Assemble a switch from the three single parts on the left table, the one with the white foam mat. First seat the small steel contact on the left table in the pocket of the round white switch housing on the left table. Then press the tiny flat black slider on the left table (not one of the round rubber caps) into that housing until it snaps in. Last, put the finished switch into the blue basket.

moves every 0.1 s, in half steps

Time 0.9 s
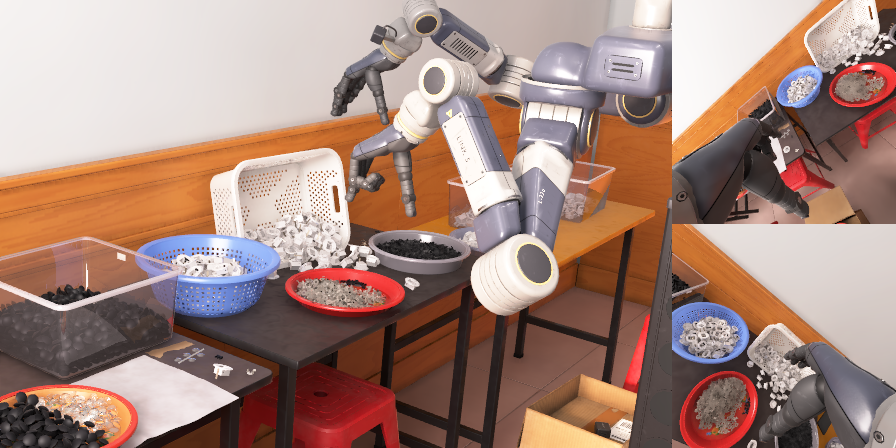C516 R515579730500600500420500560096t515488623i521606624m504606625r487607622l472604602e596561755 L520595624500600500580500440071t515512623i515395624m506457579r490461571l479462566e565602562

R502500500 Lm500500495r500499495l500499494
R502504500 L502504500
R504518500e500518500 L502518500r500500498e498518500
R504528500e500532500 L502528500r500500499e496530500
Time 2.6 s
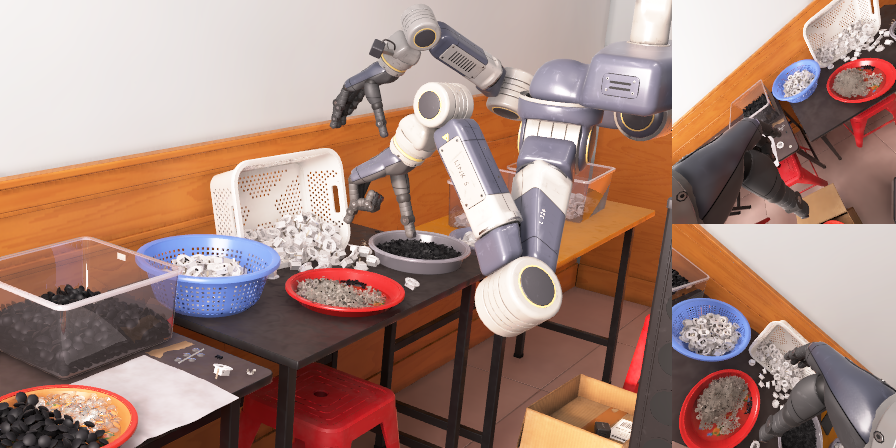C516 R515586730500600500420500560096t515488623i521606624m504606625r487607622l472604602e596567754 L521605622505600502582497442072t515512623i515394624m506457574r490460566l479461560e568610562

L508530487506490487500e534516504
L512536487506490485500e537520509
L514542488508490481500e541522509
L516546488511488479500e547526512
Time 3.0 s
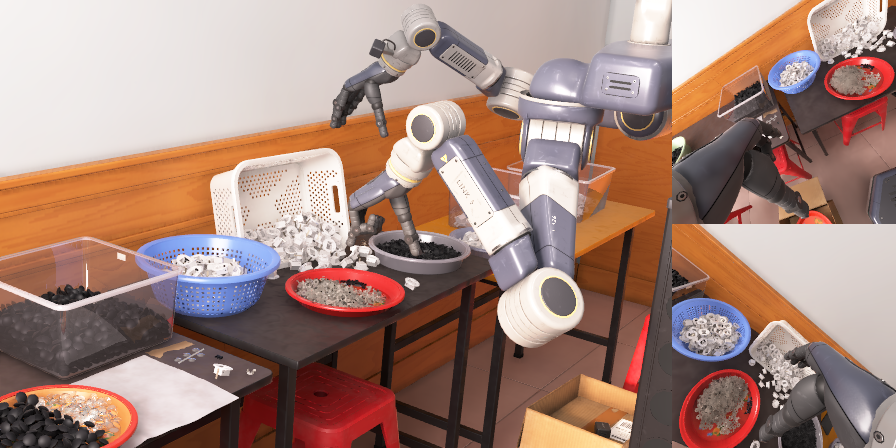C516 R515586730500600500420500560096t515488623i521606624m504606625r487607622l472604602e596567755 L523613620517598509585490448072t515512623i515394624m506457574r490460566l479461560e576614564

L517550490513486479500e550528518
L519554492515486478500e553528525
L522556499517486478500e555528531
L524556505519484478500e554530537
